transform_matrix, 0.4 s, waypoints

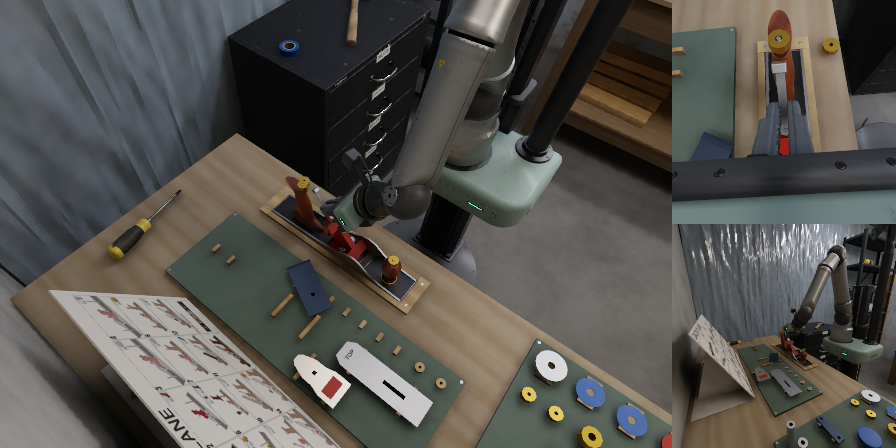R 424 -96 930, 1 -70 -71, -100 0 -1, 7. Base. Camera 846 237 1639, -46 -34 -82, -62 78 3
matrix: -0.008 -1.000 0.007 0.424 -0.714 0.001 -0.701 -0.096 0.700 -0.011 -0.714 0.930; gripper: 0.007
base: 0.000 0.000 0.000

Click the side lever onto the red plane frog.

matrix: -0.008 -1.000 0.006 0.424 -0.714 0.002 -0.700 -0.096 0.700 -0.010 -0.714 0.930; gripper: 0.018
base: 0.000 0.000 -0.001
